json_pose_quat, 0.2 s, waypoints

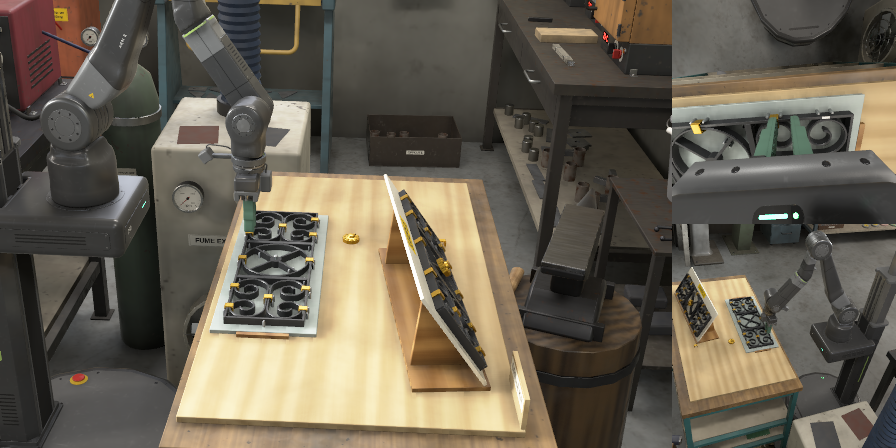R 438 -120 49, 0 -1 -100, -1 100 -1, 17. Base. Camera 664 -1749 858, -3 90 -44, 100 4 3
{"arm": {"position": [0.438, -0.120, 0.049], "rotation": [0.001, -0.005, 1.000, -0.005], "gripper": 0.017}, "base": [0.000, 0.000, 0.000]}

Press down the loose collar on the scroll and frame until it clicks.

{"arm": {"position": [0.450, -0.117, 0.058], "rotation": [0.004, 0.021, 1.000, 0.000]}}
